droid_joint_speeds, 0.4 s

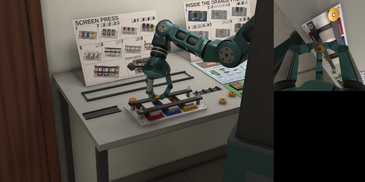R joints -76 30 70 40 -104 87, 120 453 953, 1 0 -100, 100 -4 1, 23, tips 0 -20 152, 17 10 151, -18 10 152. Torso joints 822. Base. Camera -969 -28 1596, 79 40 -46, 46 -89 1

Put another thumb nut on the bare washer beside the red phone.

[-0.26, 0.38, -0.78, -0.10, 0.11, -0.50, 0.94, 0.000, 0.000, 0.000, -0.003, 0.000, 0.002, 0.003, -0.003, 0.000, 0.000, 0.000, 0.000, 0.000]
